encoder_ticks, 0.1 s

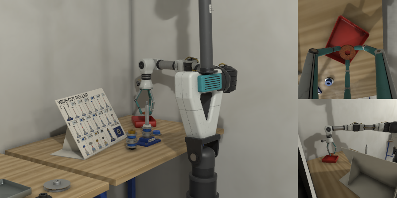R joints 97 35 -99 29 -83 89 -59, 733 -405 77, 0 0 -100, -60 -80 0, 50, tips 0 -31 199, 28 16 199, -27 16 199. Torso joints 322. Base. Camera -1041 1406 606, 69 -71 -17, -72 -70 0
3147,2443,927,2377,1100,3059,1371,50,0,-31,199,28,16,199,-27,16,199,322,0,0,2048

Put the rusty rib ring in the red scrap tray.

3118,2438,929,2374,1101,3032,1368,35,0,-14,195,7,4,193,-6,5,193,322,0,0,2048
